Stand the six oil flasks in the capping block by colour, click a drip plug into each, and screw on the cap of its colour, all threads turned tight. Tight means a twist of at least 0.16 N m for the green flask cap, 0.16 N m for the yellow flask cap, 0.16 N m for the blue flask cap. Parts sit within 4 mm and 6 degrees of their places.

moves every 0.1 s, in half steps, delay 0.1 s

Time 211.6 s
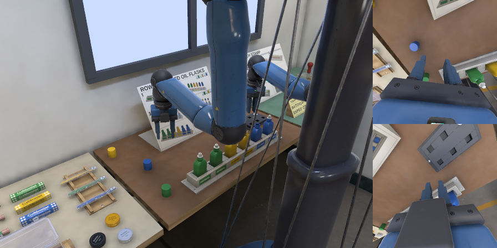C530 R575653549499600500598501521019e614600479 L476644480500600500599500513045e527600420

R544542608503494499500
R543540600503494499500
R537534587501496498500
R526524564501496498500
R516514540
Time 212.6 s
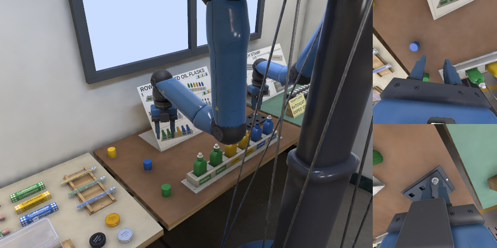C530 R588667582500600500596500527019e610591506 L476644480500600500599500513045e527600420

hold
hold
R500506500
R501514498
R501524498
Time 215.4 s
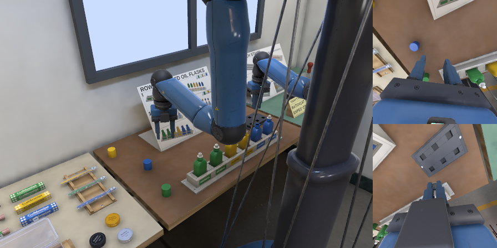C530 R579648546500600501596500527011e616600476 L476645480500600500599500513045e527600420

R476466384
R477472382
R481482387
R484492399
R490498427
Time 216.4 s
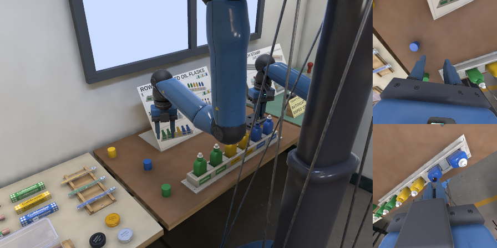C530 R573642510500600500596500527011e631600458 L476645480500600500599500513045e527600420

hold
R500500500501500498500
hold
hold
R500508500
R500516500
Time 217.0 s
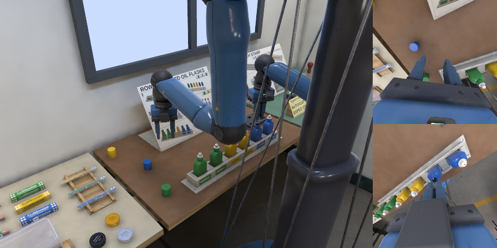C530 R573642510500600500596500527011e631600458 L476644480500600500599500513045e527600420

R502520501
R502522501499500502500
R500522500
R500520500
R500522500
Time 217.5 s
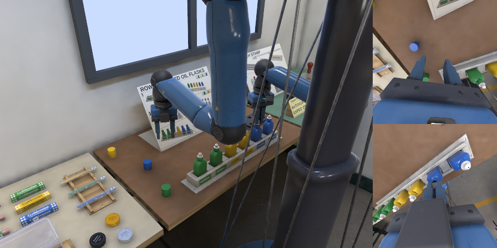C530 R573647510500600500596500527011e631600457 L476644480500600500599500513045e527600420

R500522500
R501528498
R501530498
hold
hold
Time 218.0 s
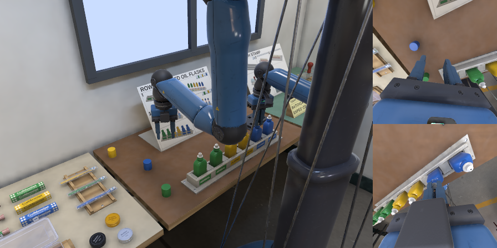C530 R572649510499600501596500527011e631600457 L476644480500600501599500513045e527600420

R501514498
R501500498
R501492498
R501486498
R501486498
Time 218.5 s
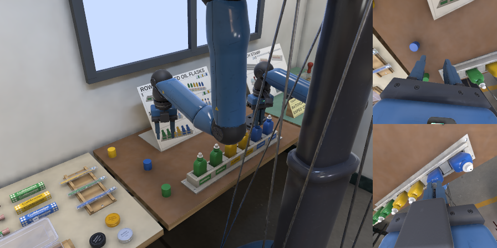C530 R572649511500600500596500527011e631600457 L476645480500600500599500513045e527601420

hold
hold
hold
R499508502
R500514500500500500510
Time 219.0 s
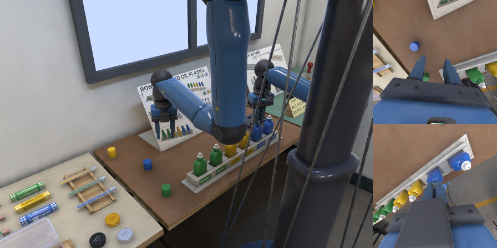C530 R573647510500600500596500527011e631600457 L476644480500600500599500513045e527600420

R500508500500500500508
hold
hold
R501496498 L498502499500500500503
R500482500 L485516497500506500500
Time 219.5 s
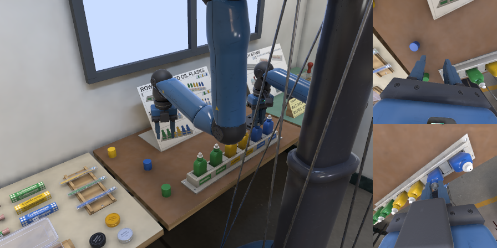C530 R573649510500600500596500527019e631600457 L476644480500600500599500513045e527600420

R506464502500506500500 L468532493500512500507
R543454512500532500500 L447550488500516500500
R583454524497558501500 L435562485500520500500
R608470531497564501500 L436564483500522500500
R620488534498560499500 L443558485500520500500
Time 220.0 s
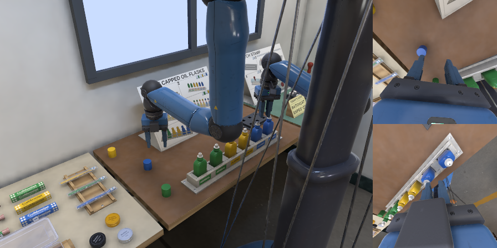C530 R585639514499600499600501498019e631599451 L464657477501600500600499499052e524601426

R622502538499554497500 L459540489501514503500
R621512540501552496500 L473524493501508503500
R620518541501550496500 L488512496
R620520544501550496500
R612522541501546496500
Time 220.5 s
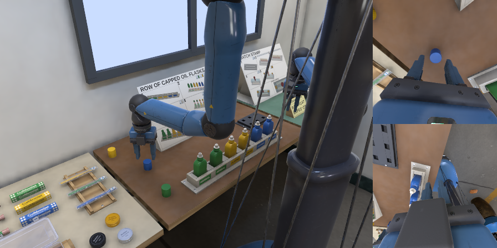C530 R614640523499600498589501454019e623599447 L456665475501600500599500490052e520601429

R600522535502540497500
R573516524502528497500
R546508515502518497500
R522504508 L500500500500502500500
hold
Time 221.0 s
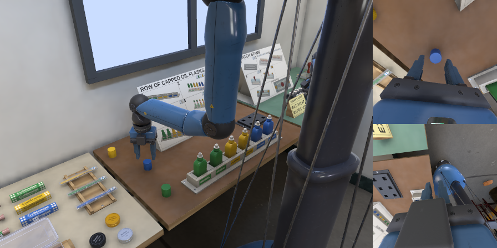C530 R637645531499600500570500428019e618600455 L456665475500600500599500490052e521601428

hold
L500506500
L502514501500500500494
L502522501
L502528501500500500491
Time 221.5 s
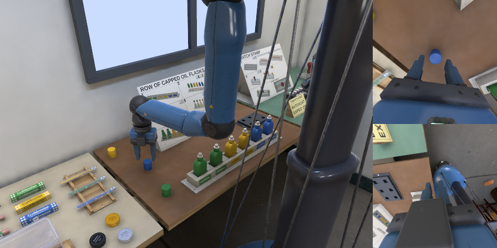C530 R638645532500600500569500428019e618600456 L456667475500600500599500489052e521601429

L502528501
L500526500
L500520500
L500512500
L500504500
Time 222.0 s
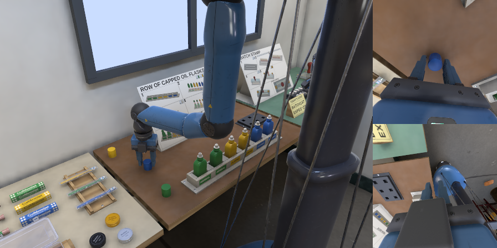C530 R638645532500600500569500428019e618600456 L456674475500600500599500489043e520601429

hold
L501500498499500502480
hold
hold
hold
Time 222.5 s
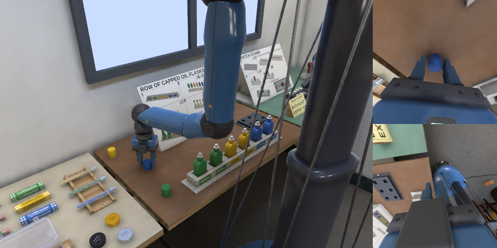C530 R638645532500600500569500428019e618600456 L456675475500600500599500489043e520601429

hold
hold
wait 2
L500484500
L508468503
L542452517501512498500
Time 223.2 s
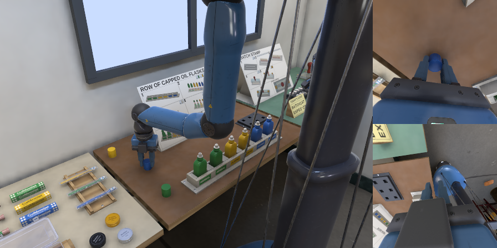C530 R638645532500600500569500428019e618600456 L456673475500600500599500489032e520601429

L582442530501524498500
L606444537501526498500
L614452540501524498500
L615456541501520498500
R500498500 L612460541501520498500
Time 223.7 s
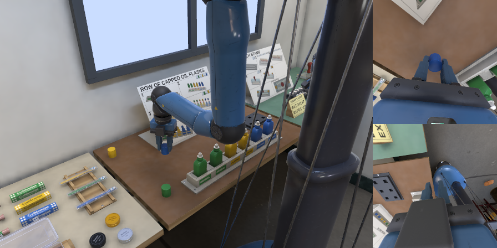C530 R638645532500600500569500428019e618600456 L478659483499600500596501471032e527600420

L612462541502520497500
L615462541501518496500
L615462541499518497500
L617462542501518498500
L618464540502518497500
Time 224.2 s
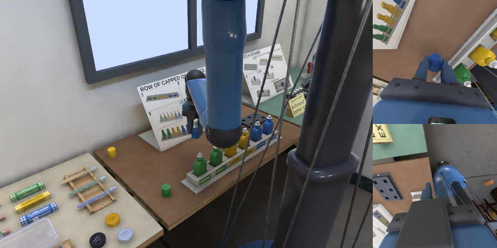C530 R638645532500600500569500428019e618600456 L509648494499600501589501454032e522600416

L618464540501520496500
L620468537499520497500
L621474535501518498500
L624480532498518499500
L624488528498518499500
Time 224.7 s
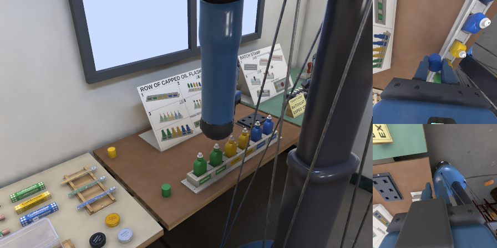C530 R638645532500600500569500428019e618600456 L541640505500600502579501439032e520601429

L617498520498518499500
L605504517498514499500
L577506512498510499500
L546506507498506499500
L519504504
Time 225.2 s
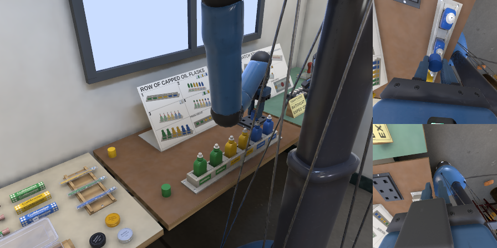C530 R638645532500600500569500428019e618600456 L571639510499600500570500428032e530599445

hold
hold
hold
hold
hold
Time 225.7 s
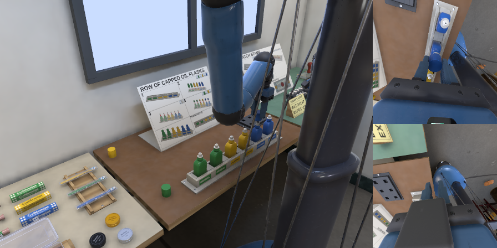C530 R638645532500600500569500428019e618600456 L572640510500600499569500428032e530599445

hold
L503508499
L504516498502500501500
L502524497
L501528496
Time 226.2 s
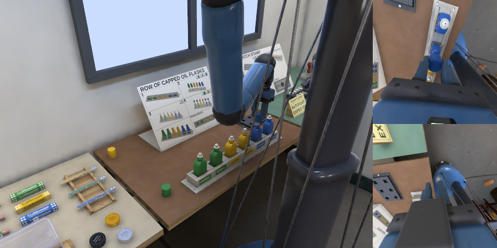C530 R638645532500600500569500428019e618600456 L573643510499600500569500428032e530599444

L501528498501500498500
L500524500
L498518499
L500510500500508500500
L500506500500550500500
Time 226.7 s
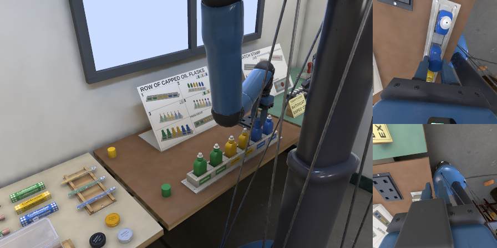C530 R638645532500600500569500428019e618600456 L573648510500600500568500426032e529599443

L500506500500596500500
L500506500500614500500
L500506500502618501500
L500506500502620501500
L500506500500618500500
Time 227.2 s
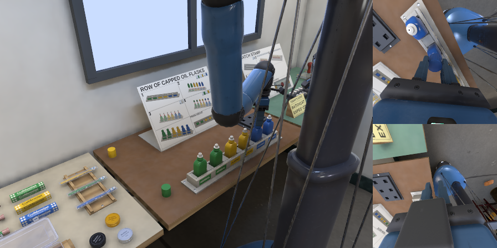C530 R638645532500600500569500428019e618600456 L573648510500600501484501401032e530599443

L500506500500618500500
L498506499500620500500
L498506499500620500500
L500506500502618501500
L501506498502618501500
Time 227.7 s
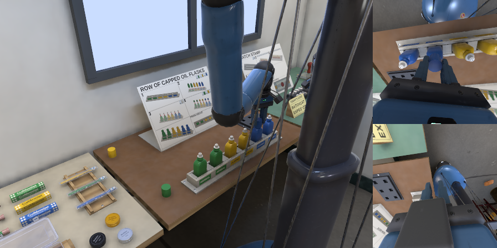C530 R638645532500600500569500428019e618600456 L573648510500600500404500472032e529599444

L499506497500620500500
L498506499500620500500
L498506499499618502500
L498506499501618503500
L498506499502618501500
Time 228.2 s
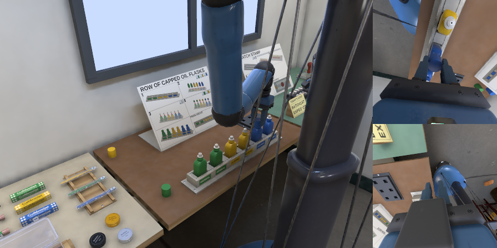C530 R638645532500600500569500428019e618600456 L573648510500600500433500574032e530599444

L498506499500618500500
L498506499502620501500
L498506499502620501500
L498506499502620501500
L498506499501618503500
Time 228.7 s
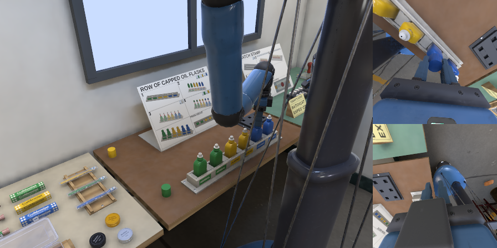C530 R638645532500600500569500428019e618600456 L573649510500600500537500593032e529599443

L500506500502618501500
L497506501500618500500
L497506501500620500500
L500506500502620501500
L500506500502610501500
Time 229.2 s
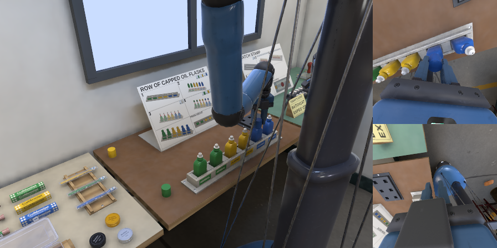C530 R638645532500600500569500428019e618600456 L573649510500600500600500507032e530599444

L500506500500570500500
hold
hold
hold
L500506500500502500510
L500506500500502500508
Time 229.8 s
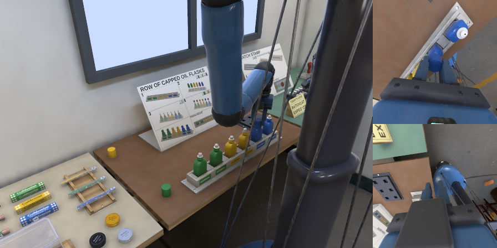C530 R638645532500600500569500428019e618600456 L573649510500600500594500466032e530599444

hold
hold
hold
hold
L498496499501472498500
